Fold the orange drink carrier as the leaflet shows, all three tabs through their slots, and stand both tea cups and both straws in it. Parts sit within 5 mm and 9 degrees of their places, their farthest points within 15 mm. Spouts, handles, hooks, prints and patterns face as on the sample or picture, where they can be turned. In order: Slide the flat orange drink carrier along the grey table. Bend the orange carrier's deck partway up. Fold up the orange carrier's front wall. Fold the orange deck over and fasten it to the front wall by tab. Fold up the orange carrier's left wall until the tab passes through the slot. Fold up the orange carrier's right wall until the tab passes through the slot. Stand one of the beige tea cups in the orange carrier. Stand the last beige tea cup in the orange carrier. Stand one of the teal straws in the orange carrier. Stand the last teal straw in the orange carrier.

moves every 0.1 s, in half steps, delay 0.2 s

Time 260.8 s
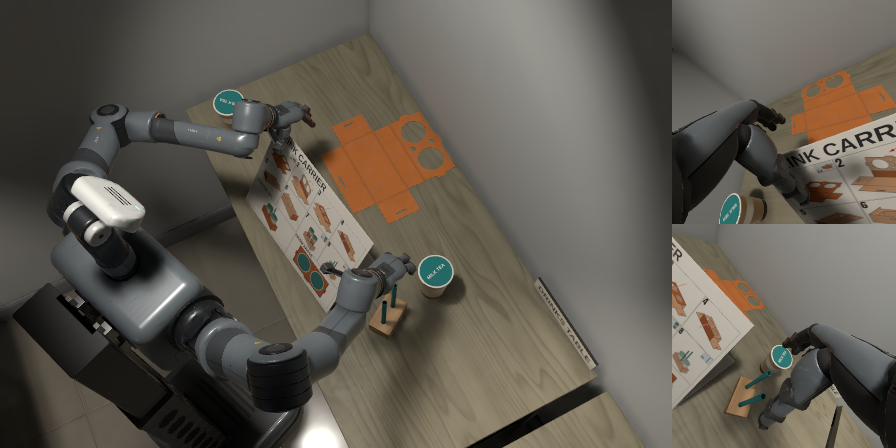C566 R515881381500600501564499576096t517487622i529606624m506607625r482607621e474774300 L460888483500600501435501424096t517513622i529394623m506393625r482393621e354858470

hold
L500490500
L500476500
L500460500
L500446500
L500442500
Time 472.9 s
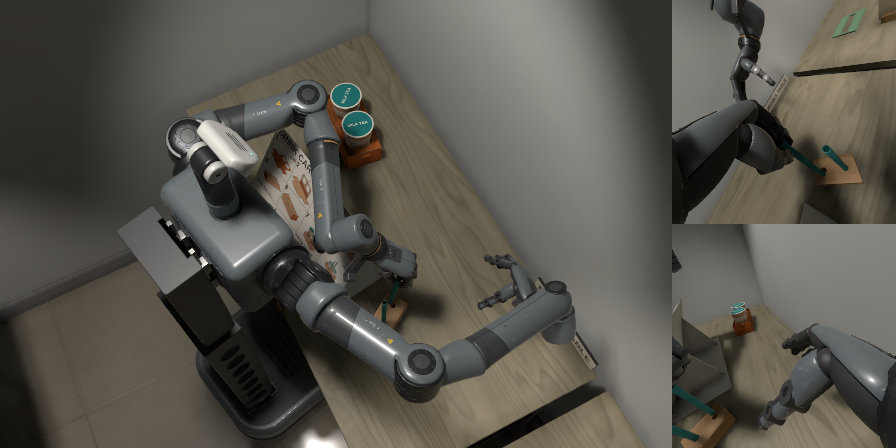C566 R576899388429569517523499597096t517487622i529604624m506607625r482607621e532840318 L525896387500600500401500515002t516463623i525441625m506447624r487449620e472848479

hold
hold
hold
hold
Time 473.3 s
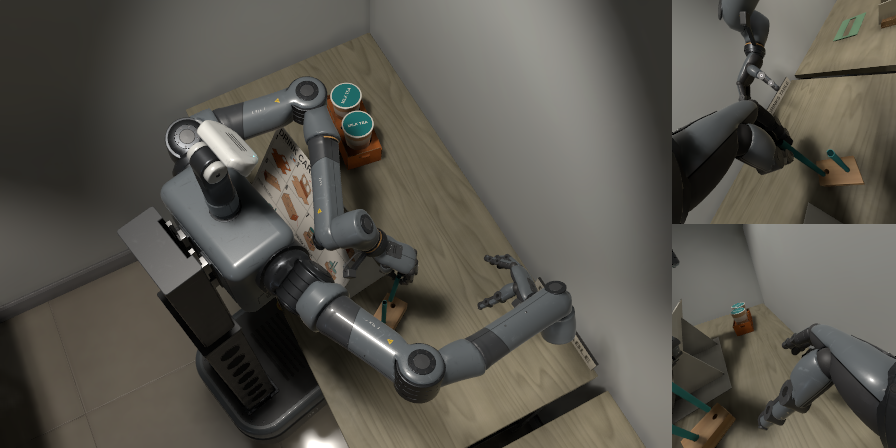C566 R576899388429569517523499597096t517487622i529604624m506607625r482607621e532840318 L525892387500600500401500515002t516463623i525441625m506447624r487449620e472846479

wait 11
Lt503493498
hold
hold
hold
hold
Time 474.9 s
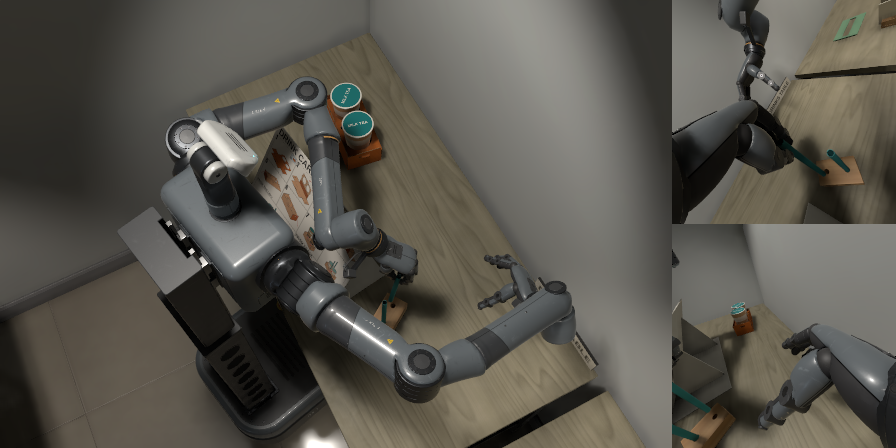C566 R576899388429569517523499597096t517487622i529604624m506607625r482607621e532840318 L525892387500600500401500515002t516463623i525441625m506447624r487449620e472846479

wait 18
L502484513
L507464529498500499500
L509448547498502499500
L511440562
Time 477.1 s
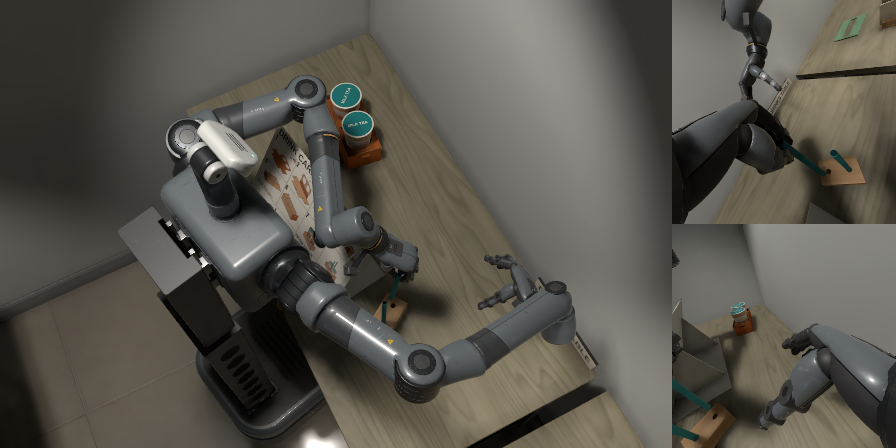C566 R576899388429569517523499597096t517487622i529604624m506607625r482607621e532840318 L525889389500600500401500515002t516463623i525441625m506447624r487449620e471845480

L509438576498502499500
L504442585498504499500
L503448592
L500452595500502500500
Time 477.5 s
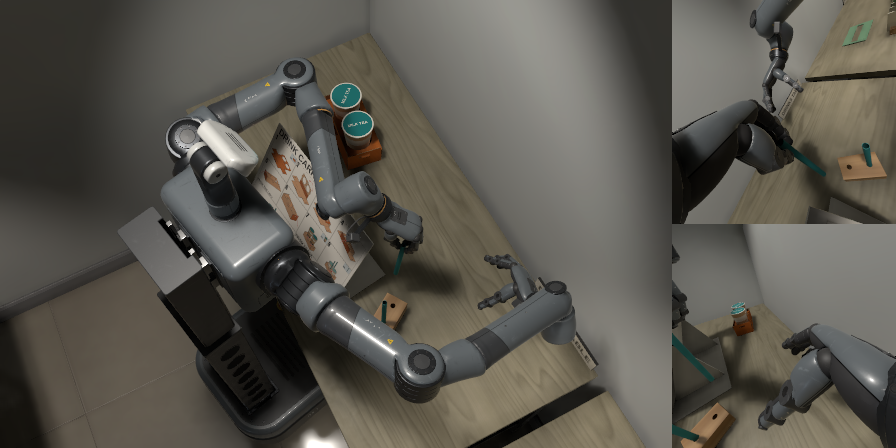C566 R576899388429569517523499597096t517487622i529604624m506607625r482607621e532840318 L527876404501600499401501517002t516463623i525441625m506447624r487449620e466842490

L498458598500502497500t503494498i499508497e439490559
L497464600498502499500
L492470601500504500500
L492474601
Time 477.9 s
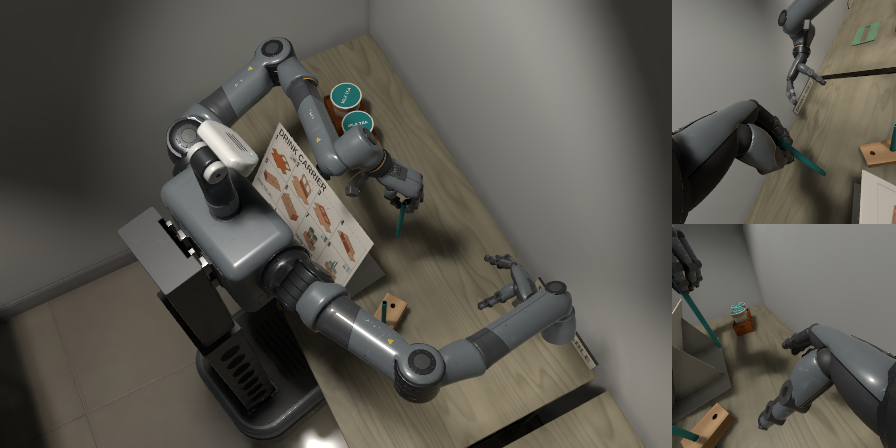C566 R576899388429569517523499597096t517487622i529604624m506607625r482607621e532840318 L527867422502600498402502518002t516463623i525441625m506447624r487449620e453840503

L491476603500502500500
L490478604498502499500
L487482605498502499500
L485486603500502500500
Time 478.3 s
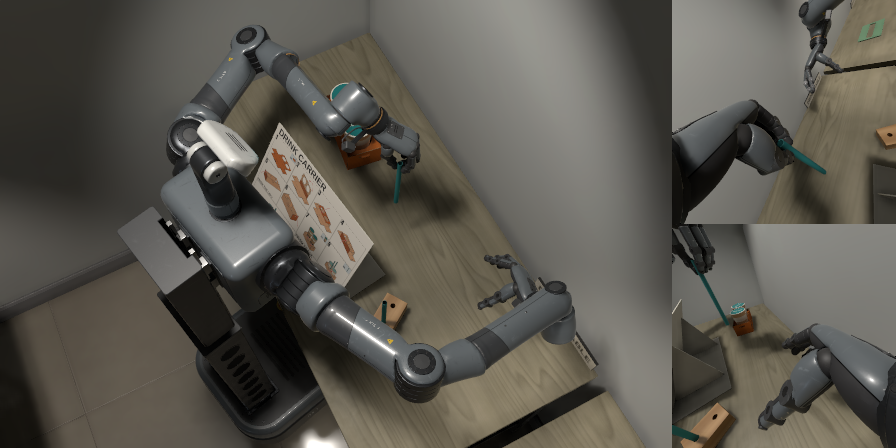C566 R576899388429569517523499597096t517487622i529604624m506607625r482607621e532840318 L526860448502600497402503521003t517464623i525441625m506447624r487449620e439841513

L485488603501504498500
L485490603e439500516
L484494605500502500500e446498511
L483496606500502500500e451500508
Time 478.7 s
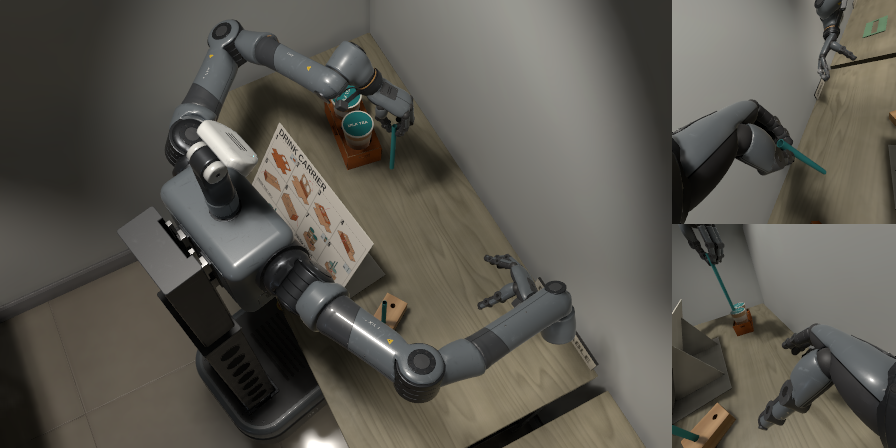C566 R576899388429569517523499597096t517487622i529604624m506607625r482607621e532840318 L523858468503600497403504523003t517464623i525441625m506447624r487449620e424842519

L479500605498502499500e452506507
L477502604498502499500e455502504
L475506603
L474510604500502500500
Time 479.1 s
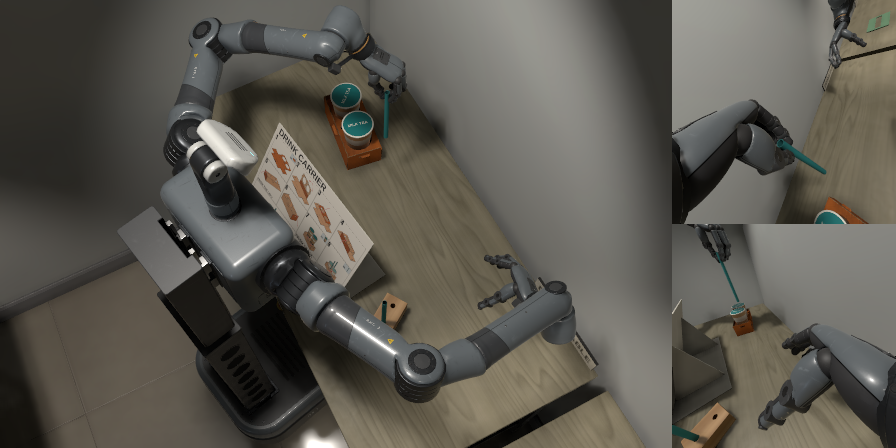C566 R576899388429569517523499597096t517487622i529604624m506607625r482607621e532840318 L519857491504600496403505525003t517464623i525441625m506447624r487449620e412843521

L471514602
L466524595500502500500
L460536581500502497500
L457548566500502497500
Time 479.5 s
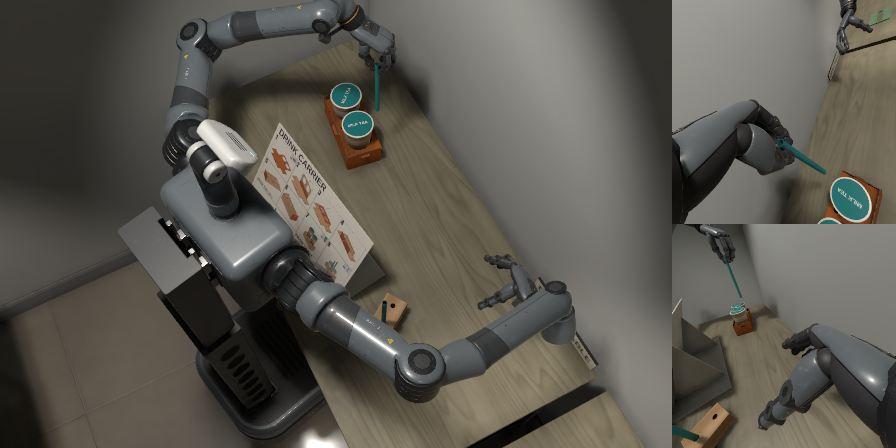C566 R576899388429569517523499597096t517487622i529604624m506607625r482607621e532840318 L512859516504600495404506527003t517464623i525441625m506447624r487449620e404844521

L468556538500502500500
L484560513
L493564499e481514497
L494564498e481510497
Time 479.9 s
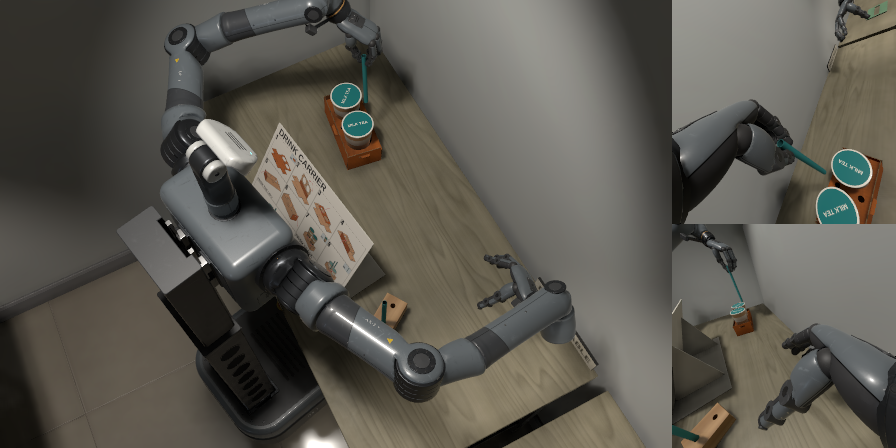C566 R576899388429569517523499597096t517487622i529604624m506607625r482607621e532840318 L505869528506600494404507528003t517464623i525441625m506447624r487449620e396848521

L493560496e487516497
L493554496t501492498e485520495
L494546498e490516497
L496534499e491508498
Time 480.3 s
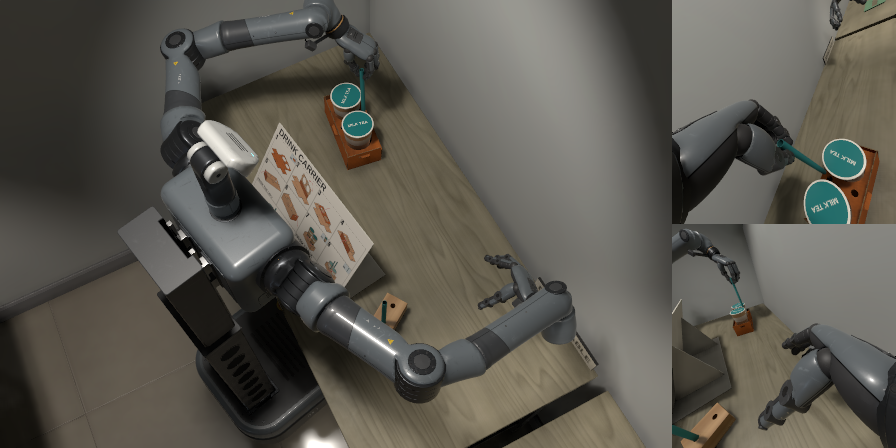C566 R576899388429569517523499597096t517487622i529604624m506607625r482607621e532840318 L504883528505600494404506528003t517464623i525441625m506447624r487449620e392851520

L498518499
hold
hold
hold
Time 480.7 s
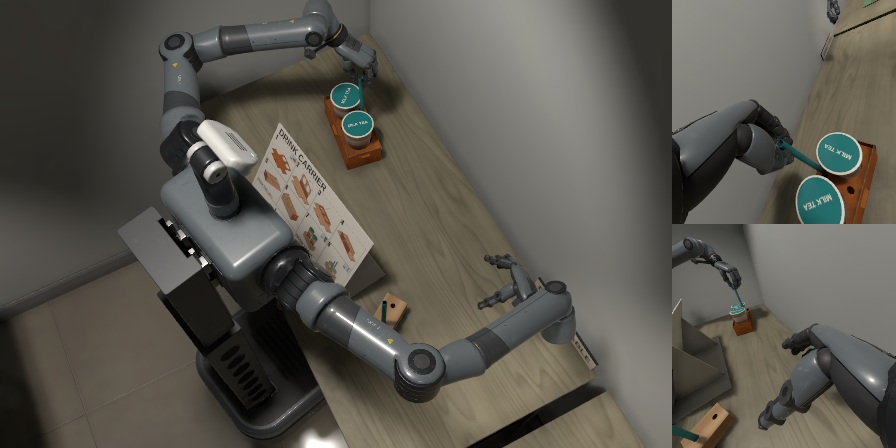C566 R576899388429569517523499597096t517487622i529604624m506607625r482607621e532840318 L503891527505600494404507529002t516463623i525441625m506447624r487449620e391853520

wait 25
Lt503493498
hold
hold
hold
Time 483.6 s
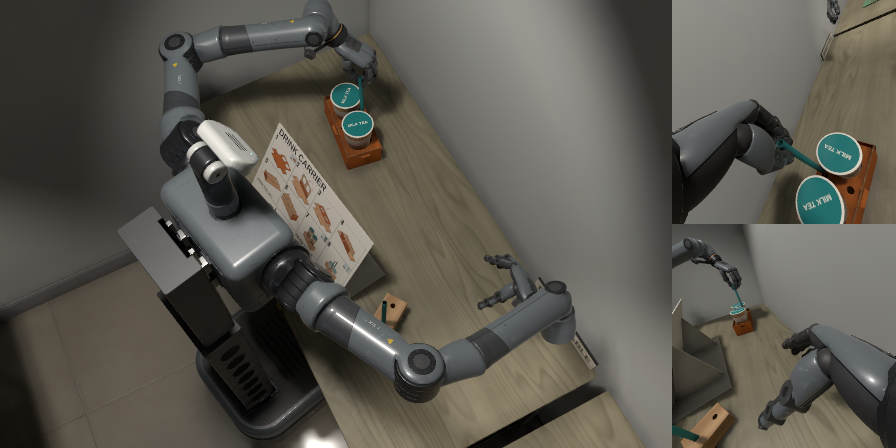C566 R576899388429569517523499597096t517487622i529604624m506607625r482607621e532840318 L503890527505600494404507528002t516463623i525441625m506447624r487449620e391853520

hold
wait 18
L503510500505500504500
L507520501508500506500
L507518501
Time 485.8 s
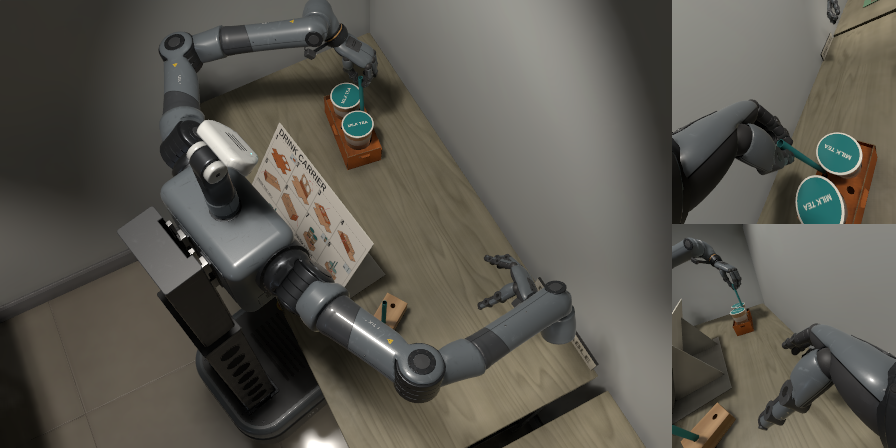C566 R576899388429569517523499597096t517487622i529604624m506607625r482607621e532840318 L503891528505600495404506528002t516463623i525441625m506447624r487449620e391853520

L503514500
L498512499
L497512500
L500512500
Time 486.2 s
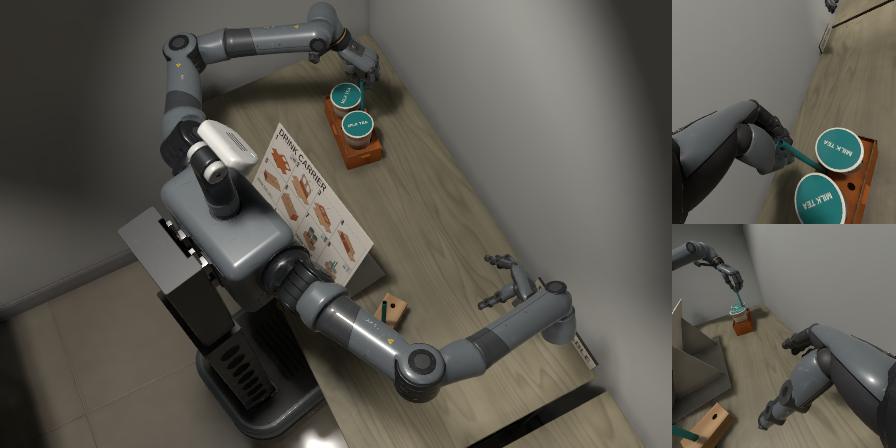C566 R576899388429569517523499597096t517487622i529604624m506607625r482607621e532840318 L504895528502600498404503529002t516463623i525441625m506447624r487449620e393854520

L500514500
L500516500
L500516500
L498510499
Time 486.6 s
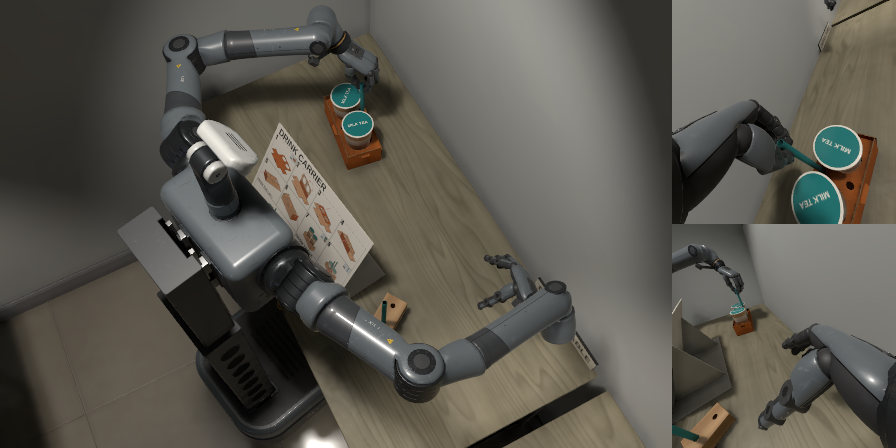C566 R576899388429569517523499597096t517487622i529604624m506607625r482607621e532840318 L504897528503600498404503529002t516463623i525441625m506447624r487449620e393855520

hold
hold
hold
hold
hold
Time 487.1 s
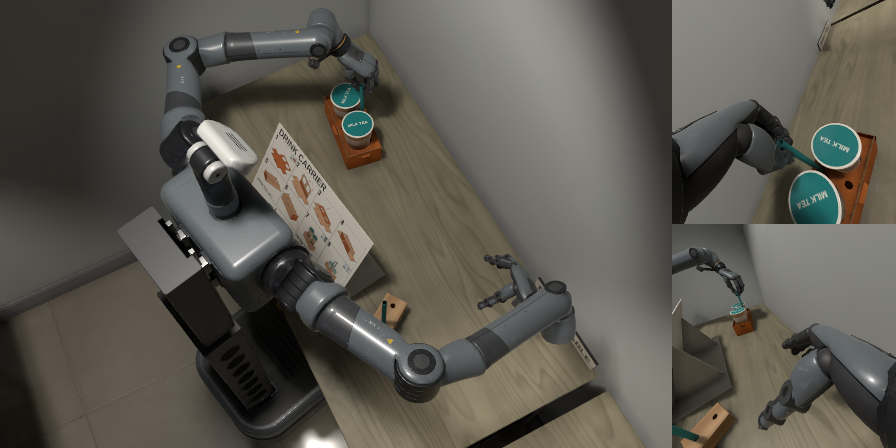C566 R576899388429569517523499597096t517487622i529604624m506607625r482607621e532840318 L504899527503600498404503529002t516463623i525441625m506447624r487449620e392856520

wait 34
L500502500
L500518500
L500534500
L500538503
L500534503
L500528500
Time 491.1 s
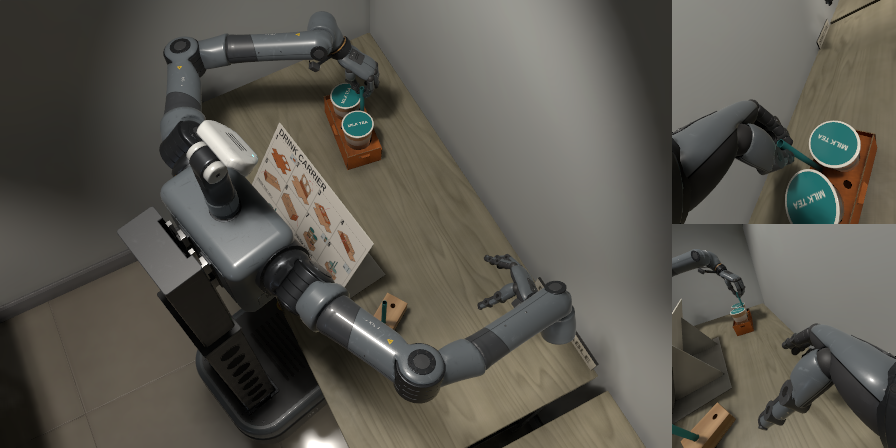C566 R576899388429569517523499597096t517487622i529604624m506607625r482607621e532840318 L504903527502600498404503529002t516463623i525441625m506447624r487449620e392858519

L500518500
L500510500
hold
hold
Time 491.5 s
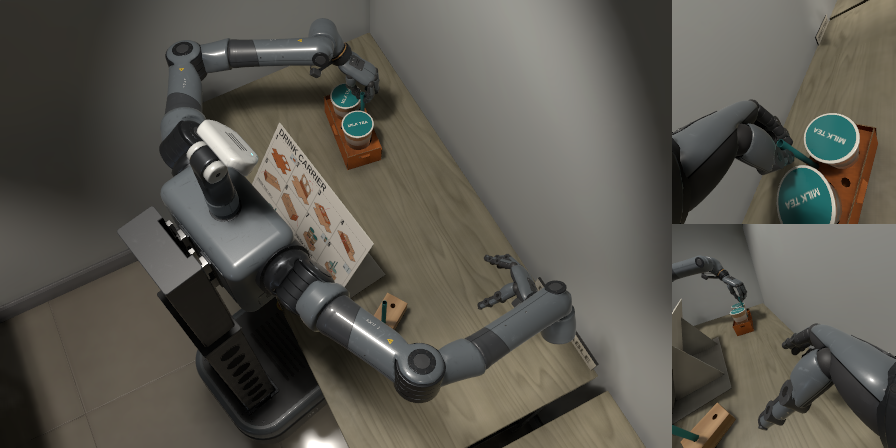C566 R576899388429569517523499597096t517487622i529604624m506607625r482607621e532840318 L504909528503600498404503529002t516463623i525441625m506447624r487449620e393860519

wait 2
Lt501494499i499506498
Lt501498499i500502499
Lt500501500i500499500
Li500499500m500499500r500499500
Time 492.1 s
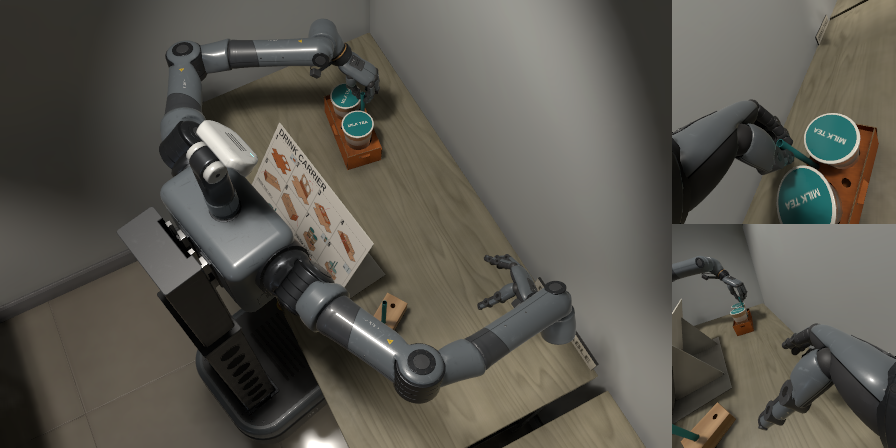C566 R576899388429569517523499597096t517487622i529604624m506607625r482607621e532840318 L504909528503600498404503529002t516463623i525441624m506447624r487449620e393860519

Lt500502500i500498500m500497500r500497500
Lt500502500i500498500m500496500r500496500
Lt500504500i500496500m500494500r499494500
Lt501509500i501491500m500488501r499487500
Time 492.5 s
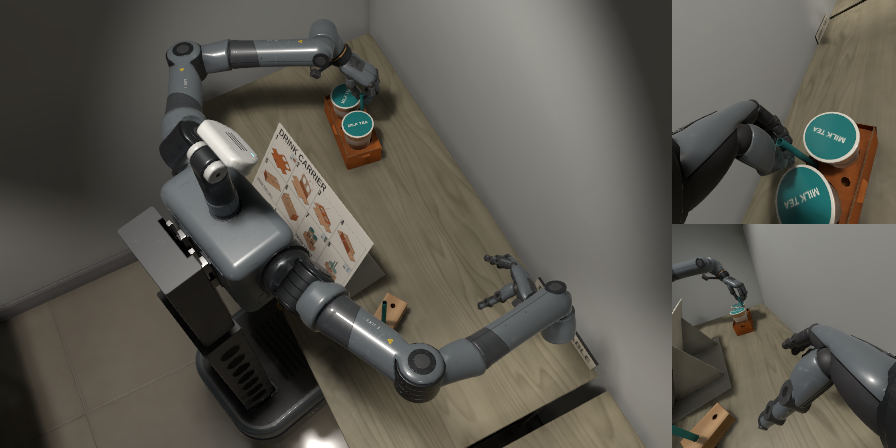C566 R576899388429569517523499597096t517487622i529604624m506607625r482607621e532840318 L504910528503600498404503529006t516465623i525439625m506445624r487447620e393861519

Lt501512500i501488500m500485501r498483501
Li501492500m500488501
Lt500506500
hold
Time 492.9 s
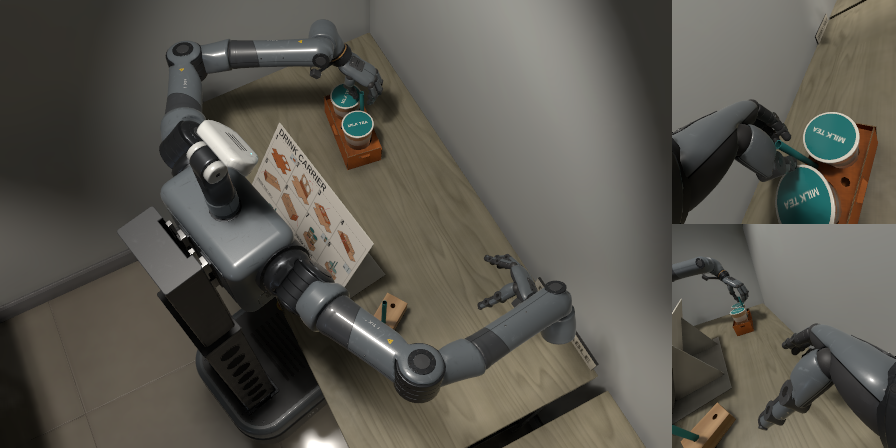C566 R576899388429569517523499597096t517487622i529604624m506607625r482607621e532840318 L504910528503600498404503529028t517475624i526429625m506432624r486432621e393861519

Lm500499500
hold
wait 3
L500482500t500499500i500501500m500501500
L500464500
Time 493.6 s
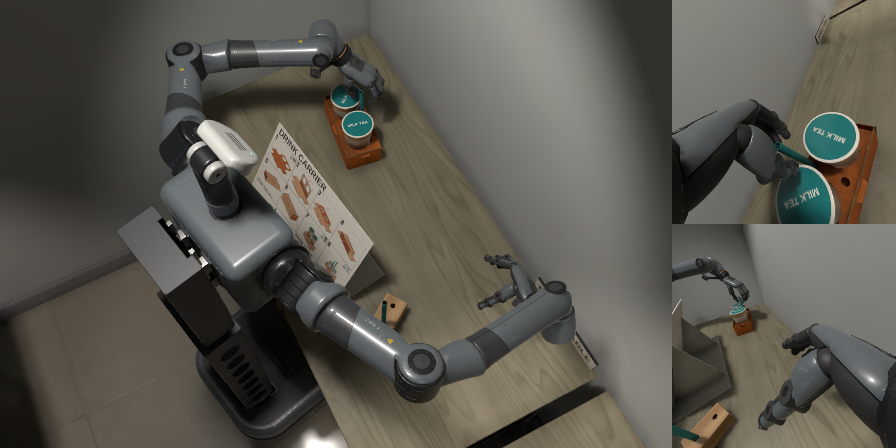C566 R576899388429569517523499597096t517487622i529604624m506607625r482607621e532840318 L504910528503600498404503529035t517479624i526427625m506427625r485428621e393861519

L500456500
L500454500
L500444500
L501432498
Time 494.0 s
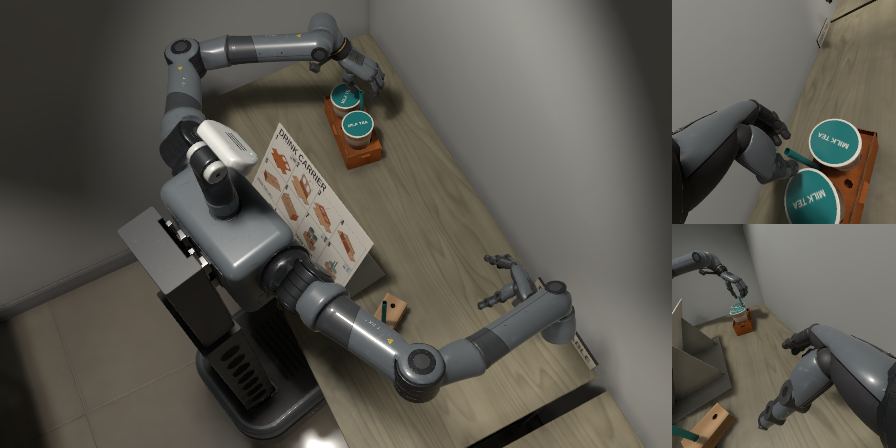C566 R576899388429569517523499597096t517487622i529604624m506607625r482607621e532840318 L504902528503600498404503529033t517478624i526428625m506428625r485428621e393858519

L505422485e506466505
L510420469500502500500
L516422451500504500500
L519426435500504500500
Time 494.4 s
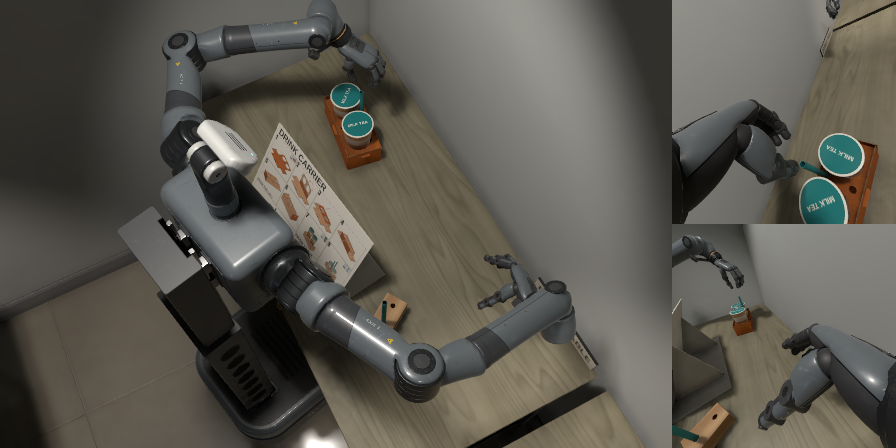C566 R576899388429569517523500597096t517487622i529604624m506607625r482607621e532840318 L504887526503600498404503529033t517478624i526428625m506428625r485428621e393853520

L519436422500504500500
L519446413500504500500
L515456408499504502500
L514462404499504502500
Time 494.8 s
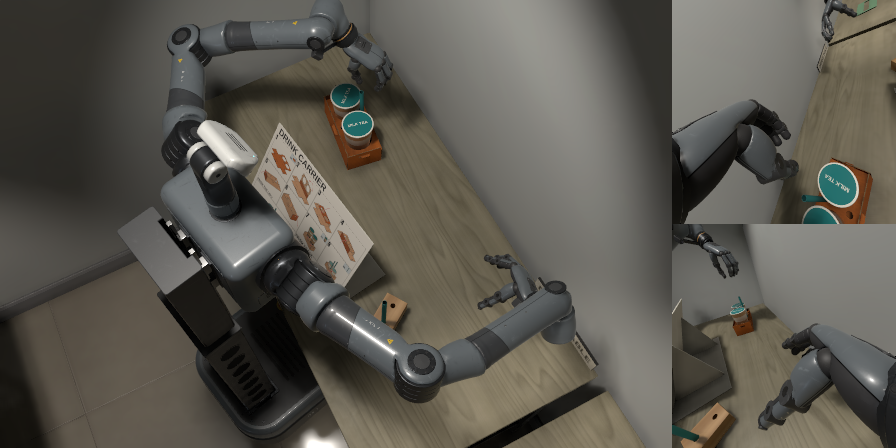C566 R576899388429569517523499597096t517487622i529604624m506607625r482607621e532840318 L508873513503600498405503531033t517478624i526428625m506428625r485428621e398848521

L515468402500504500500
L515474400500504500500e540486503
L513480398500504500500
L512484397500504500500
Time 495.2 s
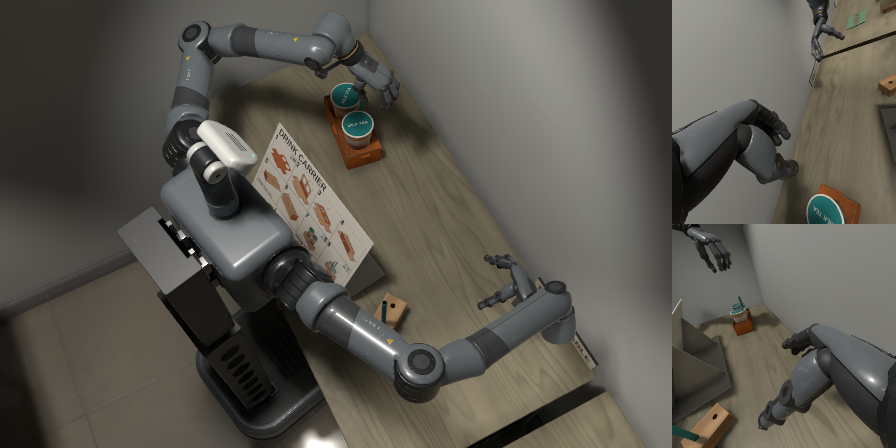C566 R576899388429569517523499597096t517487622i529604624m506607625r482607621e532840318 L512864489502600499406502534033t517478624i526428625m506428625r485428621e405846521

L512488397499504502500
L512490397499504502500
L511496394500504500500
L510498396500504500500
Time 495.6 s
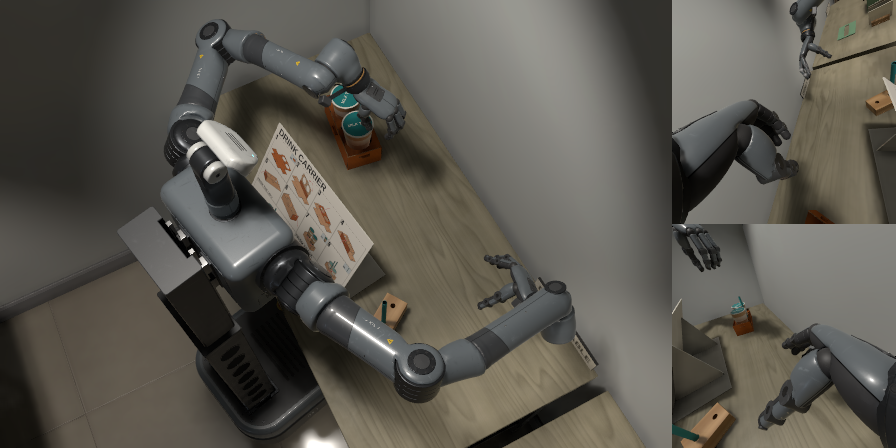C566 R576899388429569517523499597096t517487622i529604624m506607625r482607621e532840318 L514861469501600499407502536033t517478624i526428625m506428625r485428621e416844521

L510500396500504500500
L510504396500504500500
L507508396500504500500
L506512397498504499500e567486462
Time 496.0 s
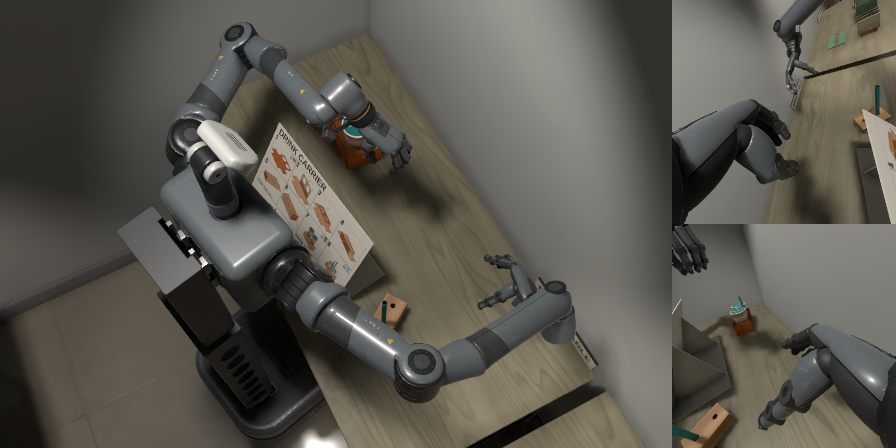C566 R576899388429569517523499597096t517487622i529604624m506607625r482607621e532840318 L517860443501600500408501539033t517478624i526428625m506428625r485428621e432842516

L506516397498504499500
L506518397500504500500
L506522397500504500500
L505526399500504500500
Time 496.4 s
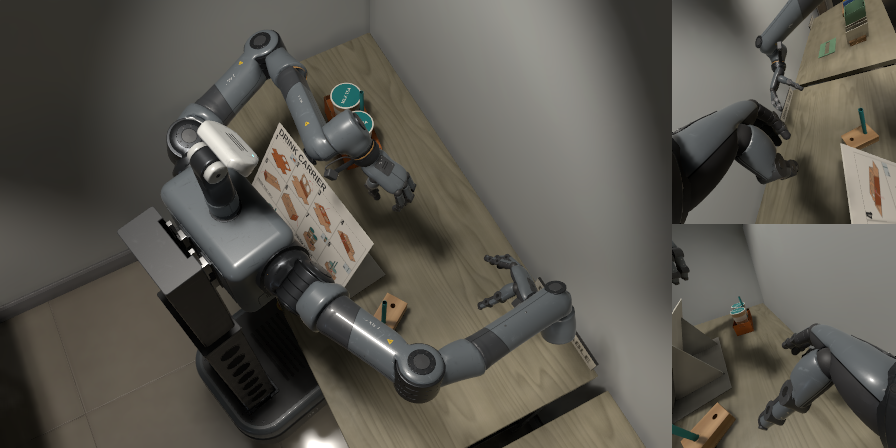C566 R576899388429569517523499597096t517487622i529604624m506607625r482607621e532840318 L518863420501600500409501542033t517478624i526428625m506428625r485428621e447839508

L503532400500504500500
L502538405500504500500
L500548408
L497554414497504500500
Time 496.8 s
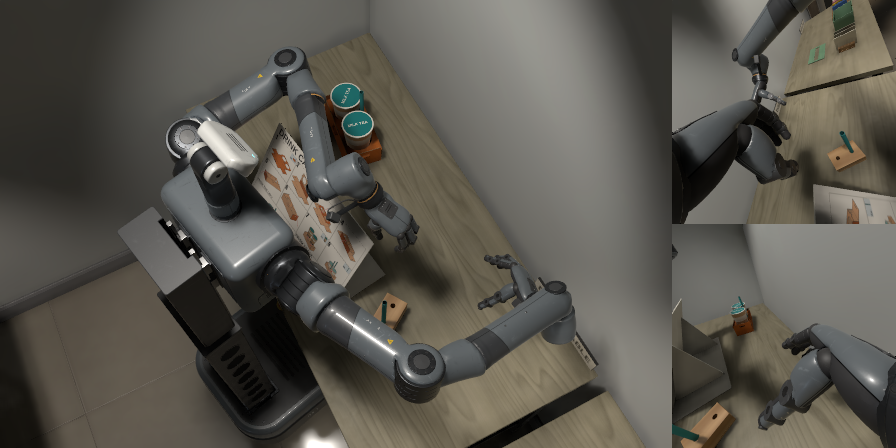C566 R576899388429569517523499597096t517487622i529604624m506607625r482607621e532840318 L520870398500600501411500545033t517478624i526428625m506428625r485428621e462838495

L497558429
L496556449500502500500
L495536472500502500500
L498512490
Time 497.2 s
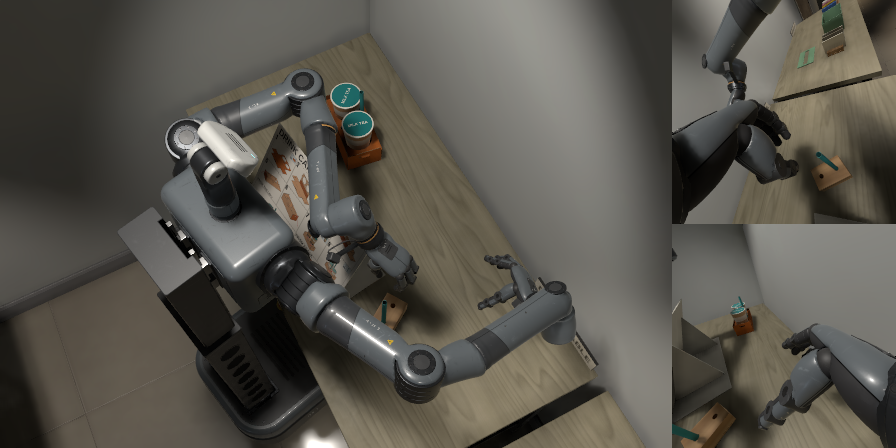C566 R576899388429569517523499597096t517487622i529604624m506607625r482607621e532840318 L519880382500600500412500547033t517478624i526428625m506428625r485428621e471841481

hold
hold
hold
hold
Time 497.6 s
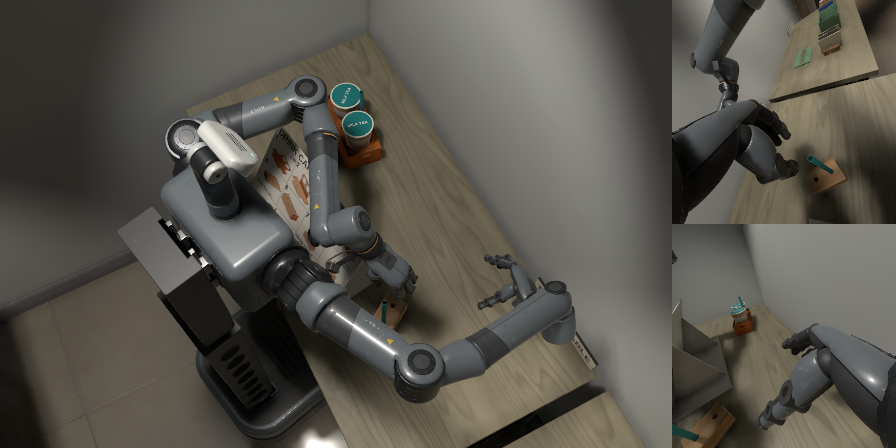C566 R576899388429569517523499597096t517487622i529604624m506607625r482607621e532840318 L519885378500600500412500547033t517478624i526428625m506428625r485428621e472843478

hold
L499500502
hold
hold
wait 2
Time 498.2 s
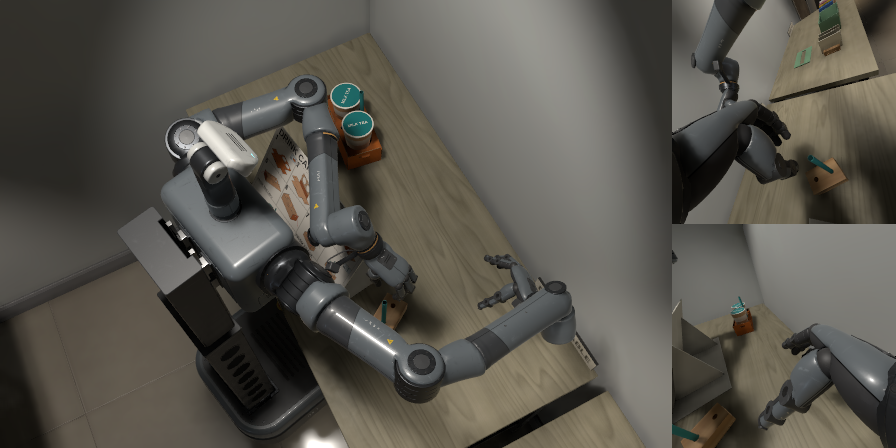C566 R576899388429569517523499597096t517487622i529604624m506607625r482607621e532840318 L519885378500600500412500547033t517478624i526428625m506428625r485428621e472843478

hold
hold
hold
hold
L500500500
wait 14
L500502500
L498510499500506500500
L497518497498512499500
L500526497498516499500
L498532496500518500500e499508502
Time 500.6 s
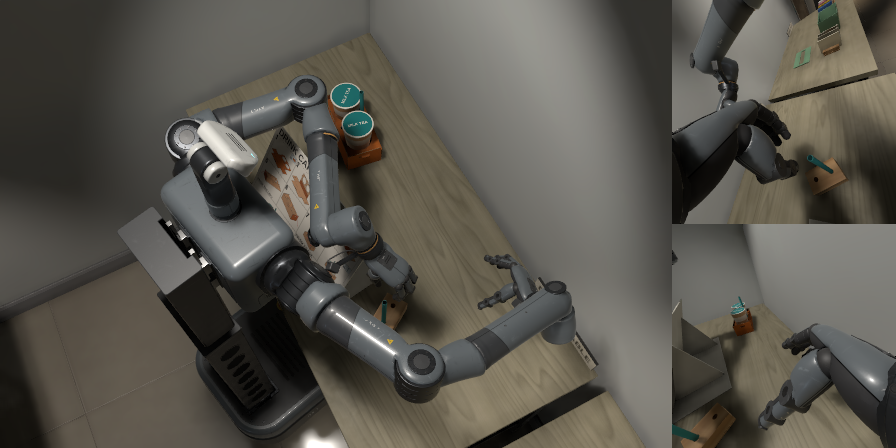C566 R576899388429569517523499597096t517487622i529604624m506607625r482607621e532840318 L519886378500600500413500549033t517478624i526428625m506428625r485428621e472844479

L498534496500520500500
L497534495498520499500
L498534496498518499500
L500528497500514500500
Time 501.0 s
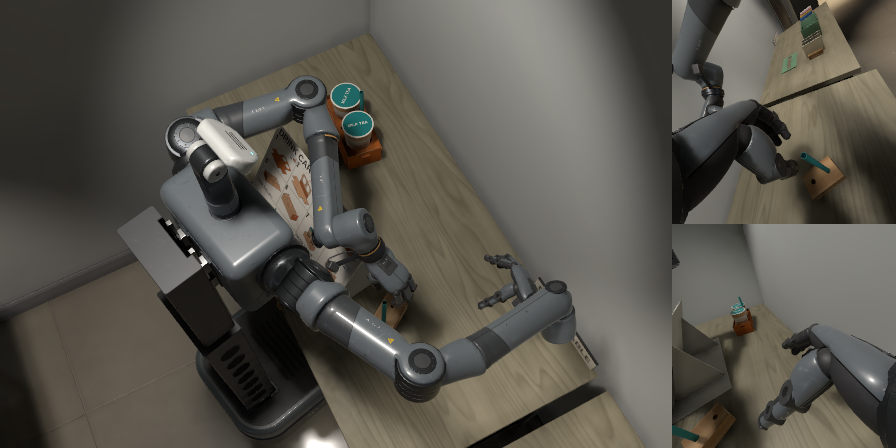C566 R576899388429569517523499597096t517487622i529604624m506607625r482607621e532839318 L519893377500600500420500560033t517478624i526428625m506428625r485428621e471846480

L498528499500508500500
L498530499
L500530500
L500528500
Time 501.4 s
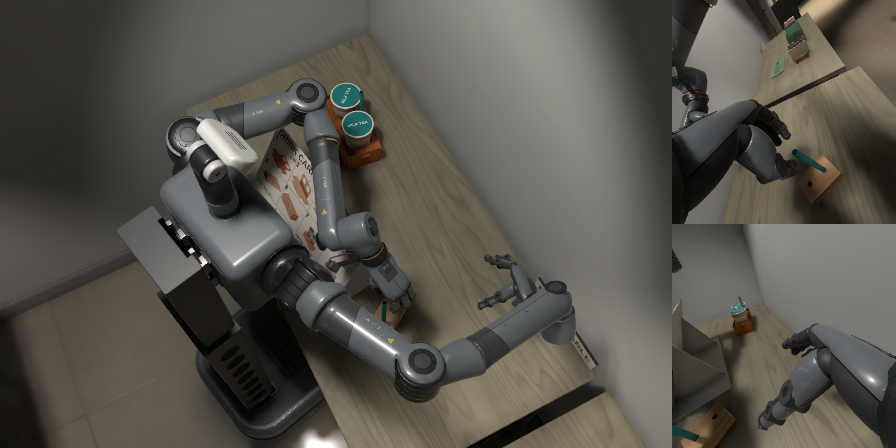C566 R576899388429569517523499597096t517487622i529604624m506607625r482607621e532840318 L519900376500600500427500569033t517478624i526428625m506428625r485428621e471850480

L499526502
L499522502
L500514500
hold
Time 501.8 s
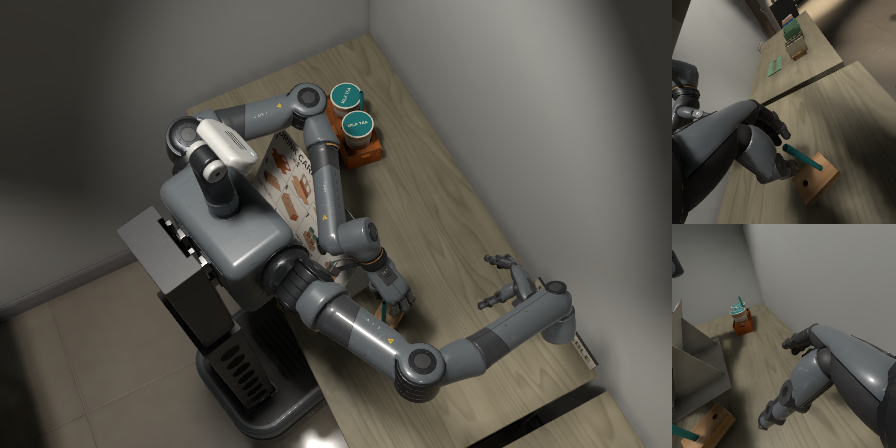C566 R576899388429569517523499597096t517487622i529604624m506607625r482607621e532840318 L519906376500600500427500569033t517478624i526428625m506428625r485428621e471853480

L498500499
hold
hold
hold
hold
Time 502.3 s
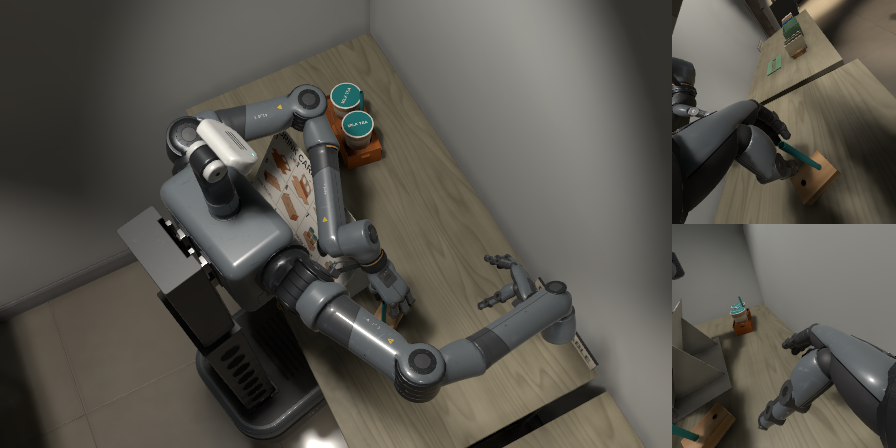C566 R576899388429569517523499597096t517487622i529604624m506607625r482607621e532840318 L519908376500600500427501569033t517478624i526428625m506428625r485428621e470854480

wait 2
Lm500501500r500501500
Lt500495500i500505500m500505500r501506500
Lm500505500
Lt500495500i500505500m500505500r501506500
Lt500496500i500505500m500505500r501506500
Lt500496500i500505500m500505500r501506500
Lt500496500i500505500m500505500r501506500
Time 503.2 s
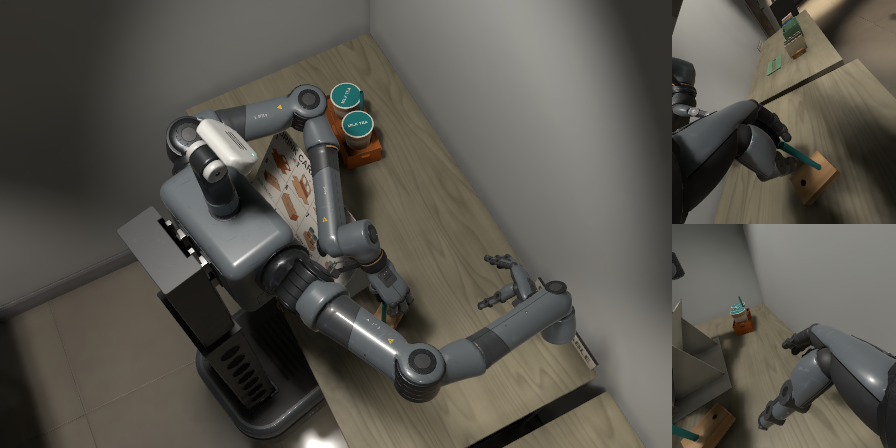C566 R576899388429569517523499597096t517487622i529604624m506607625r482607621e532840318 L519908376500600500427501569023t517473624i525434625m506434625r486434621e470854480

Lt500496500i500505500m500505500r501506499
Lt500496500i500505500m500505500r501506499
Lt500496500i500505500m500506500r501506500
Lt500495500i500505500m500506500
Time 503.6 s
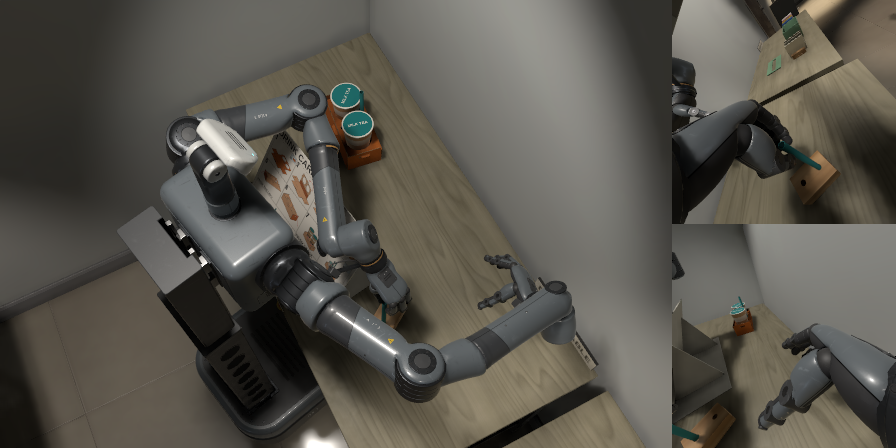C566 R576899388429569517523499597096t517487622i529604624m506607625r482607621e532840318 L519908376500600500427501569013t517469624i525439625m506439625r486441621e470854480

Lt500500499i500501500m500506500r500504500
Lt500497499i500502499m500500499
Lt501493498i500505498m500499499
Lt501491498m500499499
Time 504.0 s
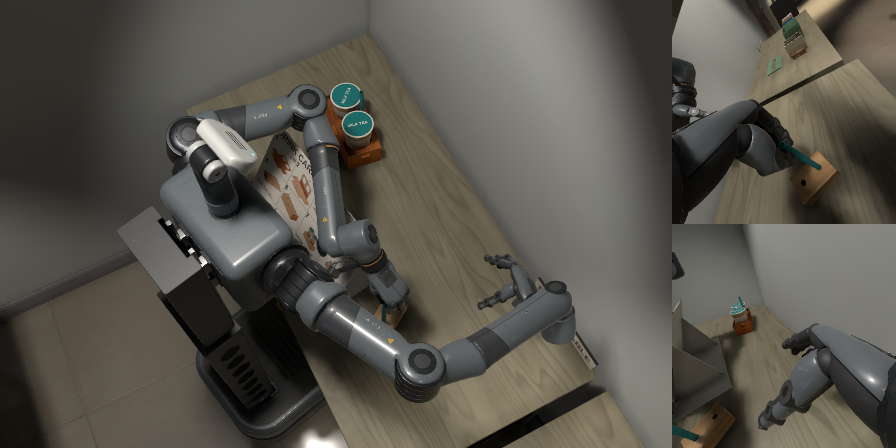C566 R576899388429569517523499597096t517487622i529604624m506607625r482607621e532840318 L519908376500600500427501569006t516467624i524442625m506447625r487448621e470854480

L500492500i500505498r500501500
L500480500i499506498m500501499
L499470502t502493498m500501500r500501500
L499466502
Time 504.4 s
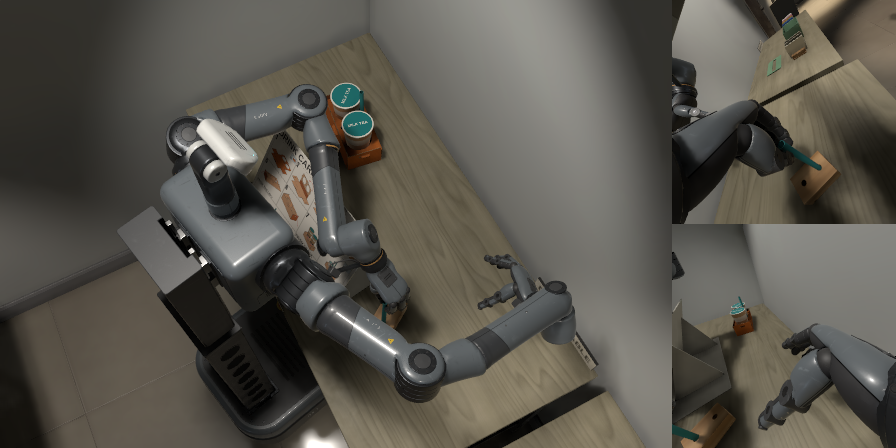C566 R576899388429569517523499597096t517487622i529604624m506607625r482607621e532840318 L519907376500600500427501569004t516465623i524442625m506446624r487449621e471854480

L500458500
L500450500
L500454500
L500464500
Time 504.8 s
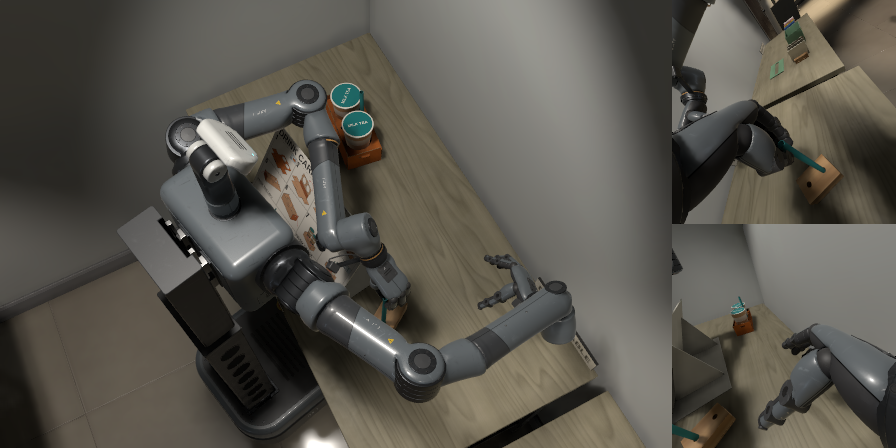C566 R576899388429569517523499597096t517487622i529604624m506607625r482607621e532840318 L518898376500600499427501569003t516464623i524442625m506447624r487450621e471850480

L500478500
hold
L500498500
hold
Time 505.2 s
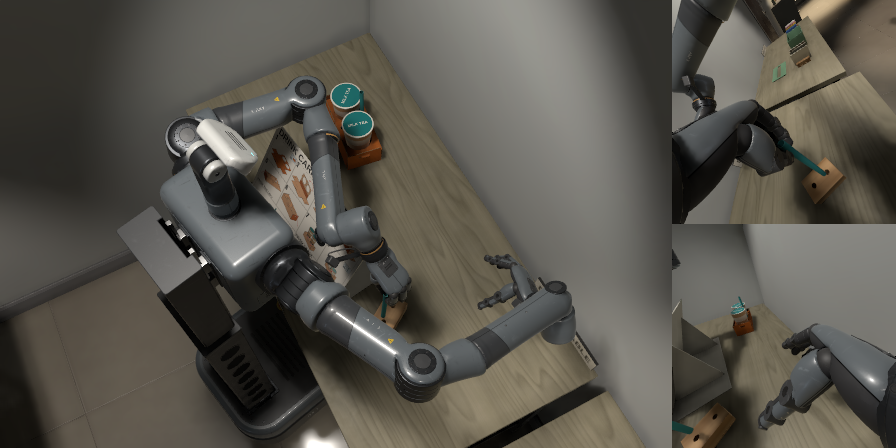C566 R576899388429569517523499597096t517487622i529604624m506607625r482607621e532840318 L519892376500600500427501569003t516464623i524442625m506447624r487450621e471847480

hold
hold
Lt503494499i499507498
hold
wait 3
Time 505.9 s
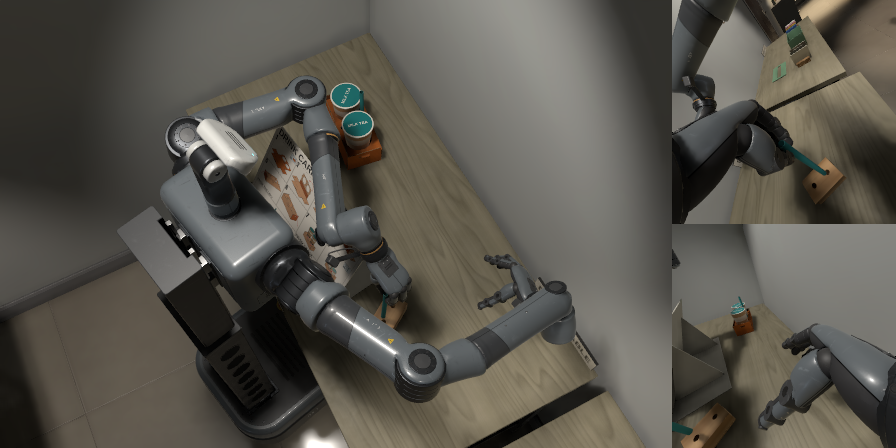C566 R576899388429569517523499597096t517487622i529604624m506607625r482607621e532840318 L519892376500600500427500569003t516465623i524442625m506447624r487450621e471846480

hold
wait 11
L505482512500502500500
L510464525
L516444540500502500500
